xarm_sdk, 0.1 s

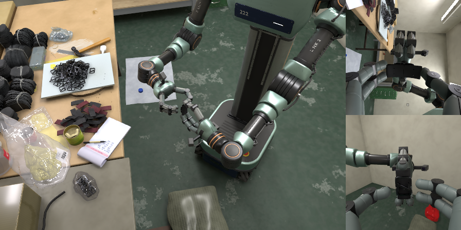R 536 -88 223, 29 96 -2, 96 -29 3, 38, tips 0 -28 129, 12 27 131, -12 27 130. L 542 -71 223, -32 -95 -1, -2 0 100, 57, tips 0 38 145, 12 -36 147, -12 -36 147. Camera 1045 251 985, -48 -37 -80, -57 82 -3
right.set_servo_cartesian([535.8, -87.8, 223.4, 121.5, -88.0, 131.7])
right.set_gripper_position(256)
right.move_thumb(0.0, -28.3, 129.3)
right.move_index(11.5, 26.6, 130.6)
right.move_middle(-11.5, 26.9, 130.4)
left.set_servo_cartesian([541.9, -71.1, 223.1, 90.6, -1.0, -18.6])
left.set_gripper_position(382)
left.move_thumb(0.0, 37.8, 145.3)
left.move_index(11.5, -36.0, 146.6)
left.move_middle(-11.5, -36.0, 146.6)

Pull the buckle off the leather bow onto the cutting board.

right.set_servo_cartesian([536.1, -86.6, 223.4, 122.0, -88.0, 131.2])
right.set_gripper_position(257)
right.move_thumb(0.0, -28.6, 129.1)
right.move_index(11.5, 26.9, 130.7)
right.move_middle(-11.5, 26.3, 130.8)
left.set_servo_cartesian([541.9, -70.9, 223.1, 90.6, -1.0, -18.6])
left.set_gripper_position(284)
left.move_thumb(0.0, 22.9, 142.5)
left.move_index(11.5, -24.1, 144.7)
left.move_middle(-11.5, -24.1, 144.7)
